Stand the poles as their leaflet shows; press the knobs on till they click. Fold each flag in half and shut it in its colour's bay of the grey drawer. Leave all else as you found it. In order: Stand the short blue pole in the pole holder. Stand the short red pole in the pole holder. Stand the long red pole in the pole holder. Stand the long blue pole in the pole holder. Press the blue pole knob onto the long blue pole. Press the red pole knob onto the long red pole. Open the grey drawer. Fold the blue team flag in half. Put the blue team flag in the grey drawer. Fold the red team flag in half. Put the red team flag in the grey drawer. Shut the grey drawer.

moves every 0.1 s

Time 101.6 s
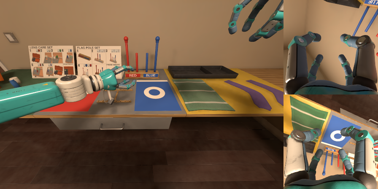C536 R568502320500597524408491539056t500466623i535500623m500535623r465500623e628448267 L487544349577508563464587533055t500534623i535500623m500465623r465500623e398530259 E500536

L464563490460463471500
L465563481464464473500e511525461
L467564472466465475500e512522461
L471559465470467478500e512518463
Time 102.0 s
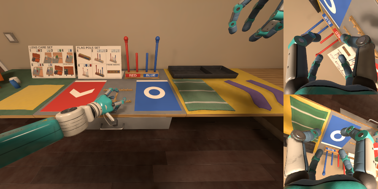C536 R568502320500597524408491539056t500466623i535500623m500535623r465500623e628448267 L471572344542527586506594468055t500534623i535500623m500465623r465500623e402541242 E500536

L475554461473469481500e511514466
L479548459476472485500e511511470
L483542459479475488500e510509473
L487535461482478490500e509507476
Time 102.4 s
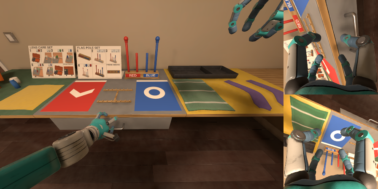C536 R568502320500597524408491539056t500466623i535500623m500535623r465500623e628448267 L459596327514554583548570447055t500534623i535500623m500465623r465500623e407546228 E500536

L490527466485482492500e508505481
L493520472489486494500e506503485
L495513480492490496500e504502490
L497507488495494498500e502501494
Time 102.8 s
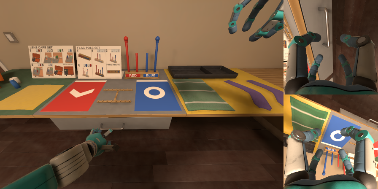C536 R568502320500597524408491539056t500466623i535500623m500535623r465500623e628448267 L455609312501570572569551450055t500534623i535500623m500465623r465500623e409548221 E500536

hold
L500499499
hold
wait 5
L501506512t500495500i495500500m500505500r505500500
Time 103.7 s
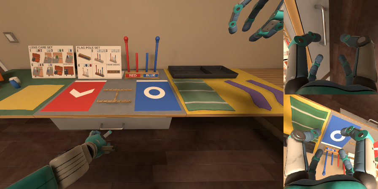C536 R568502320500597524408491539056t500466623i535500623m500535623r465500623e628448267 L454609311500571571571550450055t500534623i535500623m500465623r465500623e410548221 E500536

L502514525
L502517531t500495500i495500500m500505500r505500500
L501517531t500497500i494500499m500506499r506500499
L501517530t500491497i486500495m500514495r514500495
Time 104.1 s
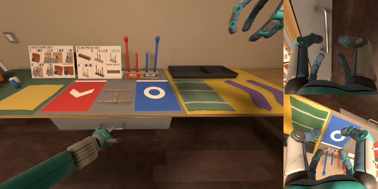C536 R568502320500597524408491539056t500466623i535500623m500535623r465500623e628448267 L455616323500571571571550450045t500529623i529500623m500471623r471500623e416547232 E500536

L501517528t500500501i499500500m500501500r501500500
L501517524t500502501
L500516520t500499501i501500502m500499502r499500502
L500513514t500495500i492500501m500508501r508500501
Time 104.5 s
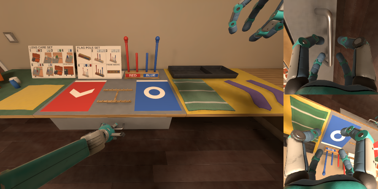C536 R568502320500597524408491539056t500466623i535500623m500535623r465500623e628448267 L456623333500571571571550450040t500528623i526500623m500474623r474500623e426545244 E500536

L500508508499501500500
L500504504t500495500i495500500m500505500r505500500
L500502502500500500500t500495500i496500500m500504500r504500500
L500501501t500497500i499500500m500501500r501500500
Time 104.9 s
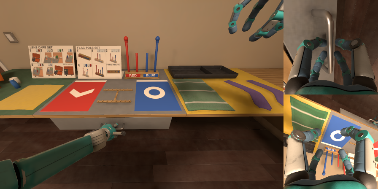C536 R568502320500597524408491539056t500466623i535500623m500535623r465500623e628448267 L456627337500571570570550449026t500520623i519500623m500481623r481500623e430543249 E500536

L500499499t500495497i491500496m500509496r509500496
L499498492499500500500t500498500i499500500m500501500r501500500
L499497483497500500500t500495498i493500497m500507497r507500497e484505487
L499498473495500500500t500492497i486500493m500513493r511500494
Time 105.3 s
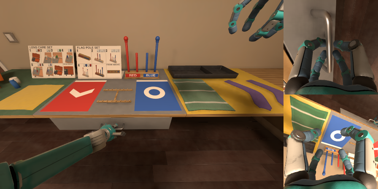C536 R568502320500597524408491539056t500466623i535500623m500535623r465500623e628448266 L456627336500572570571549449021t500517622i518500623m500483623r485500622e428544247 E500536

L500500463493500500500t500501501i498500499m500502499r497500501
L499503450491499500500i496500498
L498508441489499501500i493500497m500506497
L498505446489500501500m500508497
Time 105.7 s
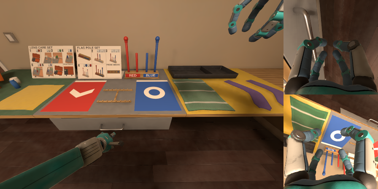C536 R568502320500597524408491539056t500466623i535500623m500535623r465500623e628448267 L455627319500579561571544444022t500516623i518500623m500481624r484500622e419547235 E500536

L501498455490501500500i499500500m500502500e482503473
L500498455491500500500e482501474
L500498454491500500500
L501498454491500500500
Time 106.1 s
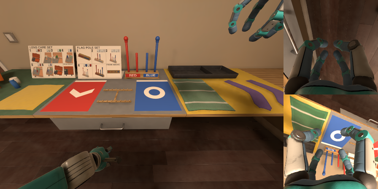C536 R568502320500597524408491539056t500466623i535500623m500535623r465500623e628448267 L456627301500586551571536439021t500517623i517500623m500483623r483500623e412548223 E500536

L500499454491500500500
L500499455491500500500e490498476
L500499456491500500500e490497478
L501498456491500500500e492497477
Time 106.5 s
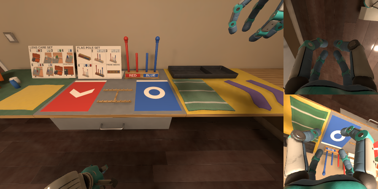C536 R568502320500597524408491539056t500466623i535500623m500535623r465500623e628448267 L456627279500593538570527434021t500517623i517500623m500483624r483500623e408548212 E500536

L500499455491500500500e494497476
L501499457492500500500e495496477
L500499461494500500500e495495478
L500498467e496495480
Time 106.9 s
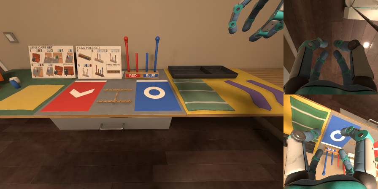C536 R568502320500597524408491539056t500466623i535500623m500535623r465500623e628448267 L456627261500596527570519431021t500517623i517500623m500483624r483500623e406546202 E500536

L500498474499500500500
L500499485
hold
hold
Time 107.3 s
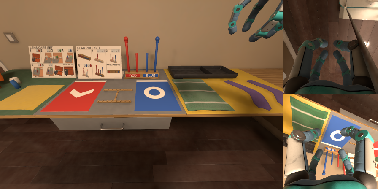C536 R568502320500597524408491539056t500466623i535500623m500535623r465500623e628448267 L456627254500597526570518431021t500517623i517500623m500483624r483500623e405545197 E500536

L500499500
L500498502t500504500i504500500m500496499r496500500
L500494516501500500500t500512500i512500500m500488499r489500500
L500489533503500500500t500511500i511500500m500489500r489500500
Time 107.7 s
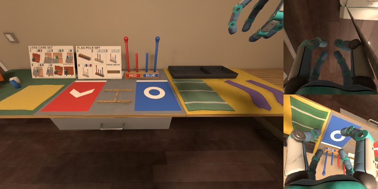C536 R568502320500597524408491539056t500466623i535500623m500535623r465500623e628448267 L456627254500597526570518431024t500519623i518500623m500482623r481500623e405545199 E500536

L500486546505500500500
L500485551506500500500e501505531
L500485555507500500500e502504535
L499485557507500500500e504503535
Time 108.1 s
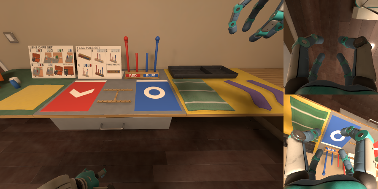C536 R568502320500597524408491539056t500466623i535500623m500535623r465500623e628448267 L456620278500594534570525433043t500529623i528500623m500472623r472500623e406547211 E500536

L499486558508500500500e506501535
L499487558509500500500e506500535
L500489558510500500500e508499535
L500491558510500500500e511497535
